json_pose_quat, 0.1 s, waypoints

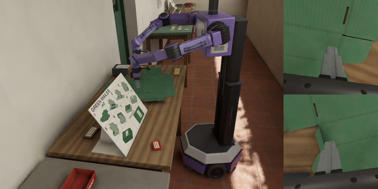R 587 -136 107, 0 14 -99, 3 99 14, 0. L 594 71 51, 0 1 -100, 3 100 1, 0. Base. Camera 516 1535 781, 3 -88 -48, -100 1 -8
{"right": {"position": [0.587, -0.136, 0.107], "rotation": [0.001, -0.015, -0.998, -0.069], "gripper": 0.000}, "left": {"position": [0.594, 0.071, 0.051], "rotation": [0.002, 0.014, 1.000, 0.003], "gripper": 0.000}, "base": [0.000, 0.000, 0.000]}

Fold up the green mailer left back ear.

{"right": {"position": [0.590, -0.114, 0.032], "rotation": [0.002, -0.015, -1.000, -0.002]}, "left": {"position": [0.597, 0.168, 0.054], "rotation": [0.001, 0.019, 1.000, -0.001]}}
